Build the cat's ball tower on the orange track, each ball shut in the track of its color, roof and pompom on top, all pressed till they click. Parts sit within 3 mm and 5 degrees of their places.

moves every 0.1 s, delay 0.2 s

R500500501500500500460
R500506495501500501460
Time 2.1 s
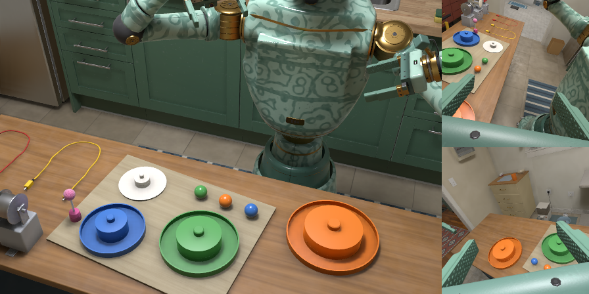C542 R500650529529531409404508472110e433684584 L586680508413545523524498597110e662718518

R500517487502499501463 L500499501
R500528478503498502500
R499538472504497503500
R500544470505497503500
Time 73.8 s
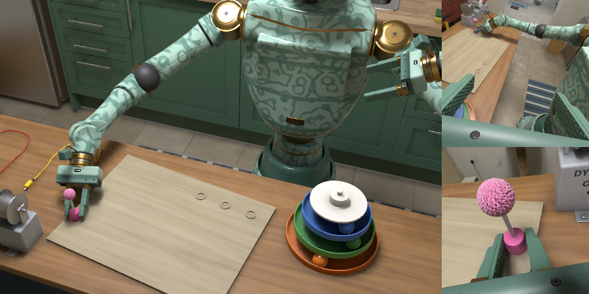C542 R405760474496552415400500505028e440725585 L586680508413545523524498597110e662718518

R539472496
R544477495499496500500
R546481495500492500500
R549484496500487499500
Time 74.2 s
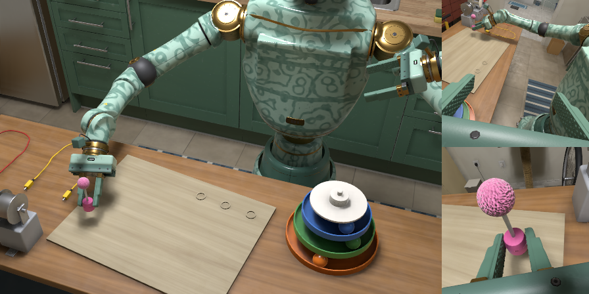C542 R420748472497552415400500503028e437723590 L586680508413544523525498597110e662718518

R552485496500484499500
R553486495500485500500
R554486494500487500500
R554487495500489500500
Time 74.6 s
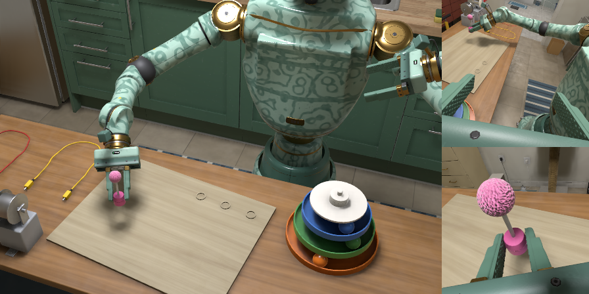C542 R442742470514552416401500484028e437722588 L586680508413545523525498597110e662718518

R554487496500490500500
R554487496500490499500
R554486495500490499500
R554488495500490500500
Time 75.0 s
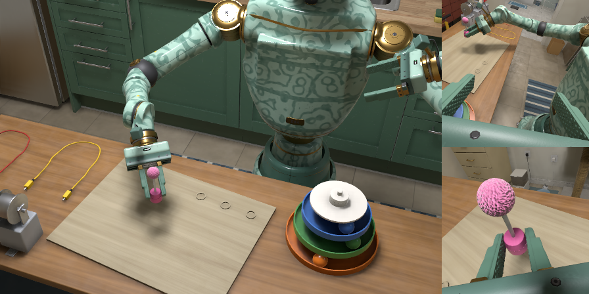C542 R466736468527552419405500468028e440722582 L586680508413545523525498597110e662718518

R554487495500490500500
R554487496500490500500
R554487496500490500500
R553487496500490500500
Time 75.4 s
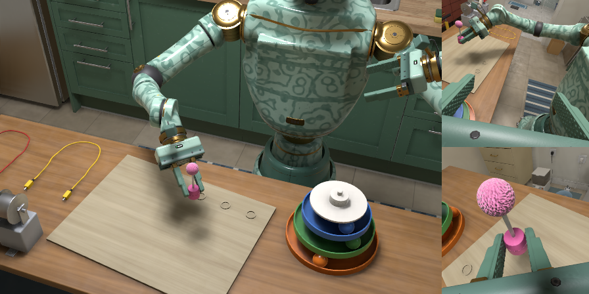C542 R490731466539552424411501455028e445722573 L586680508413545523524498597110e662718518

R553487496500491500500
R553487496500491499500
R553488497500490499500
R553487497500490500500
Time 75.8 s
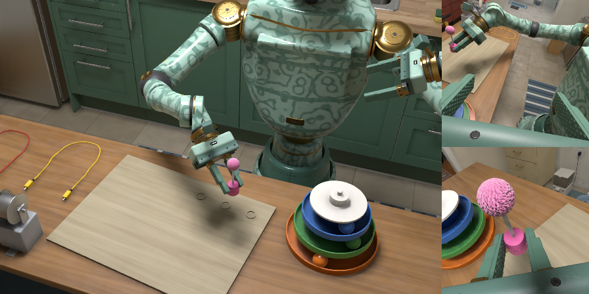C542 R511726464548552430417501444028e451720565 L586680508413545523524498597110e662718518

R553487497500490500500
R553487497500489500500
R553488497499488500500
R549489498499486499500
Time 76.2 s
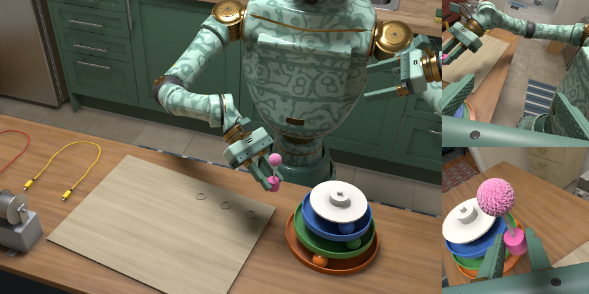C542 R537720462560553440429501430028e465716551 L586680508413545523524498597110e662718518

R545490499500485499500
R546492498500490500500
R547494497
R538500497
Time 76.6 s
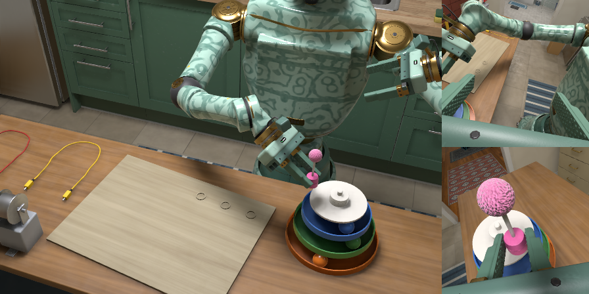C542 R558717461571552453444501417028e479711542 L586680508413545523524498597110e662718518

R525505498
R512504499
hold
hold
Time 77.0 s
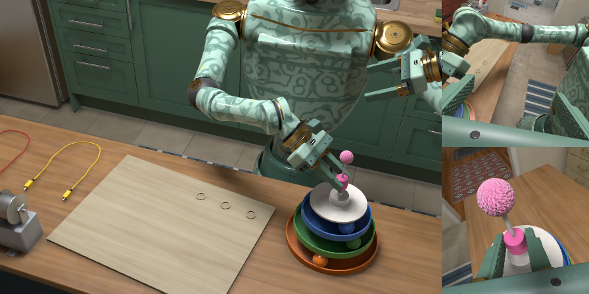C542 R571717460571552453444501417028e488710539 L586680508413545523524498597110e662718518

hold
hold
hold
R499500500
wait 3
R499503502
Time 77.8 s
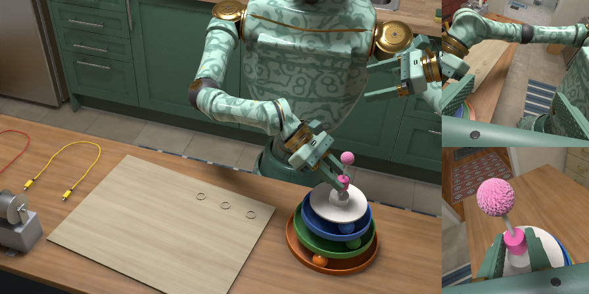C542 R570718460571552452444501417028e488710539 L586680508413544523524498597110e662718518

R499506502
R500507501
R500506501
R500506501
R500506501
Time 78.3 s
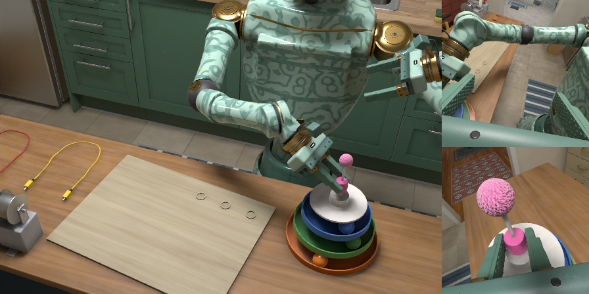C542 R570720460571552452444501417028e487712540 L586680508413544523524498597110e662718518

R500508501
R500510500
R500513500
R500515500
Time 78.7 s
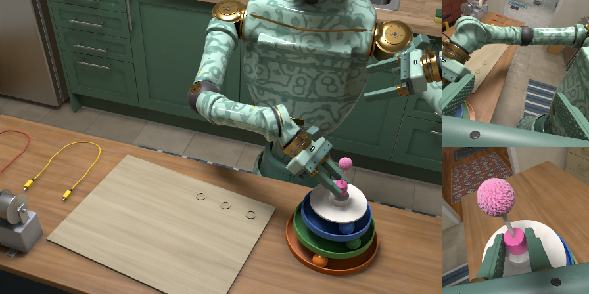C542 R570723460571551452444501417028e487714540 L586680508413544523524498597110e662718518

R500513500
hold
R499505500502500501500e503503500
R499501500
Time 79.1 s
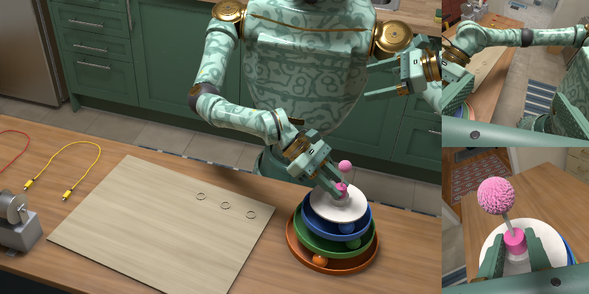C542 R570724460572550451444500417028e487715541 L586680508413545523524499597110e662718518

R499500500
hold
R500500500500500500500
hold
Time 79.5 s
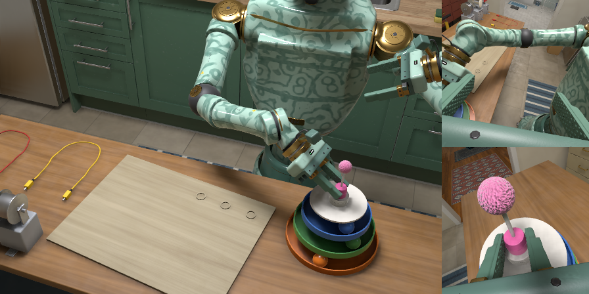C542 R570724460572551452444501417028e488716541 L586680508413544523524498597110e662718518

R499500501500500500528
hold
hold
hold
R499498501
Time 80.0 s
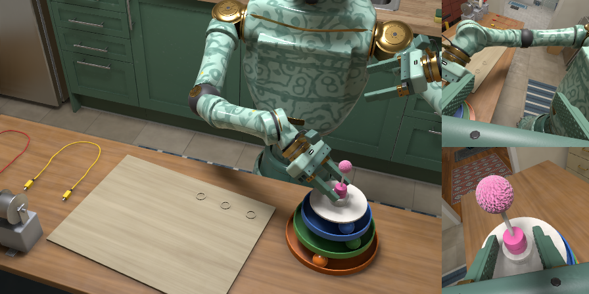C542 R570725460572551452444501417056e488716541 L586680508413544523524498597110e662718518

R492493506
R484487512
R479483515
R476481517
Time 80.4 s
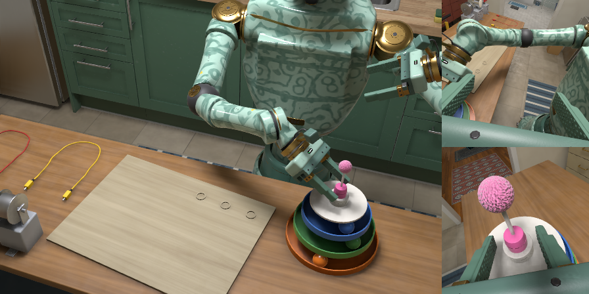C542 R568723462572551452444501417056e483715542 L586680508413544523524498597110e662718518

R472476519
R470473521
R475477519
R482483514
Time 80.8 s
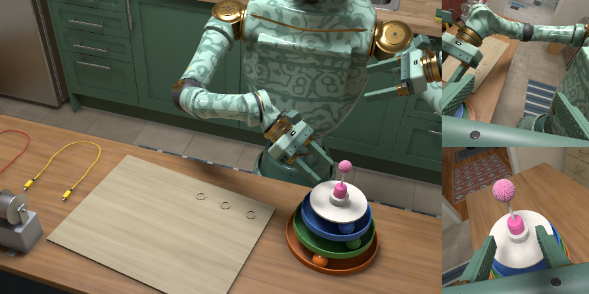C542 R556713469571551452443501418056e471712546 L586680508413544523524498597110e662718518

R491490507
hold
hold
hold
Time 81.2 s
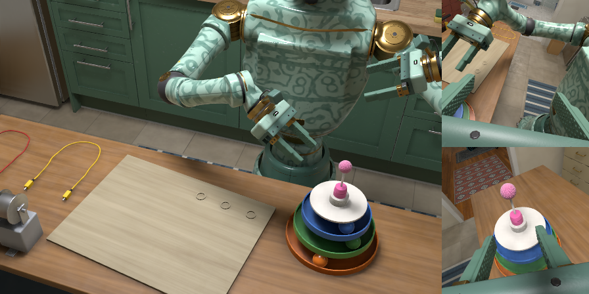C542 R550707474572551452444501417056e466710548 L586680508413544523524498597110e662718518

hold
hold
hold
hold
